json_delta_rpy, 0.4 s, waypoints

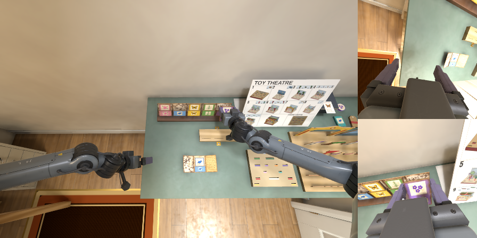R 558 -257 141, 77 1 -63, 1 -100 0, 64. L 299 180 137, 17 -30 -94, 0 -95 31, 94. Base. Head 0 69. Camera 216 0 891, 36 0 -93, 0 -100 0

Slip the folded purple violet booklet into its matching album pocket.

{"right": {"position": {"x": 7.8, "y": -1.0, "z": 1.8}, "rotation": {"roll": 0.5, "pitch": -1.5, "yaw": -0.5}, "grip": 0.63}, "left": {"position": {"x": -0.1, "y": 0.0, "z": -0.2}}, "base": {"forward": -0.1, "left": 0.1, "turn_left": 0.0}}
